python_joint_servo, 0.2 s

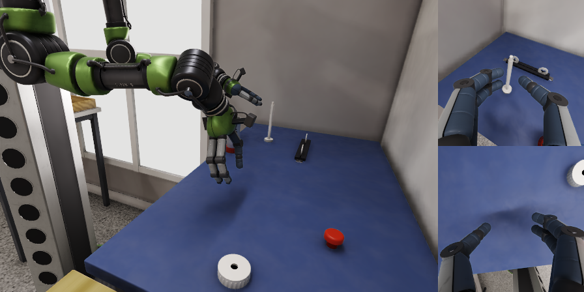R joints 13 -8 101 36 -70 96, 492 -261 100, 23 -13 -96, -50 -87 0, 69, tips 0 -44 146, 12 43 146, -12 42 147. L joints 12 -3 89 69 -58 27, 629 216 169, 89 -4 -46, -3 -100 2, 25, tips 0 22 146, 12 -20 146, -12 -21 146. Torso joints 816. Base. Camera 439 -789 366, 4 93 -37, 100 -3 4
right.servo_j([0.220, -0.135, 1.771, 0.632, -1.224, 1.680])
right.gripper.move(0.069)
right.move_thumb(0.000, -0.044, 0.146)
right.move_index(0.012, 0.043, 0.146)
right.move_middle(-0.012, 0.042, 0.147)
left.servo_j([0.207, -0.048, 1.550, 1.207, -1.010, 0.472])
left.gripper.move(0.025)
left.move_thumb(0.000, 0.022, 0.146)
left.move_index(0.012, -0.020, 0.146)
left.move_middle(-0.012, -0.021, 0.146)
torso.move(0.816)
base.move(0.000, 0.000, 0.000)

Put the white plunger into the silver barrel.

right.servo_j([0.415, -0.096, 1.702, 0.690, -1.313, 1.508])
right.gripper.move(0.070)
right.move_thumb(0.000, -0.043, 0.146)
right.move_index(0.012, 0.042, 0.146)
right.move_middle(-0.012, 0.043, 0.147)
left.servo_j([0.176, -0.005, 1.578, 1.071, -1.023, 0.658])
left.gripper.move(0.026)
left.move_index(0.012, -0.021, 0.146)
left.move_middle(-0.012, -0.021, 0.147)
